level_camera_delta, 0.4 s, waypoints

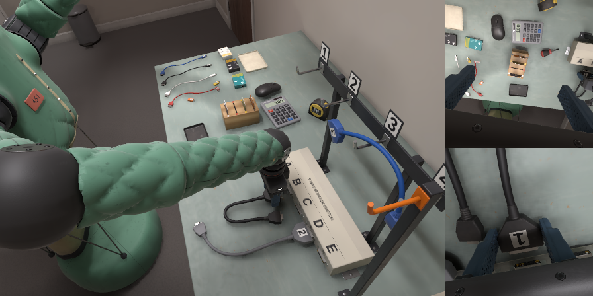R 52 745 471, 0 100 0, -23 -1 97, 54. L 99 302 870, 0 100 0, 17 0 -99, 110. Camera 775, -9 74 66, 99 12 0

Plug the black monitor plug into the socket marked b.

R519499505499499500487 L500500500500500500500
